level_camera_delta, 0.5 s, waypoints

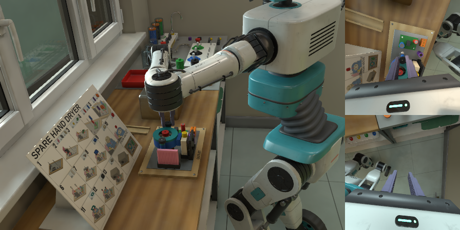R 402 553 1599, 0 100 0, 50 0 87, 40. L -66 653 1091, 0 100 0, 99 0 16, 22. Base. Camera 764, -4 50 87, 100 8 0

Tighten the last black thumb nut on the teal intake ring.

R501499500500500500500 L499502497499618499492 B500500500
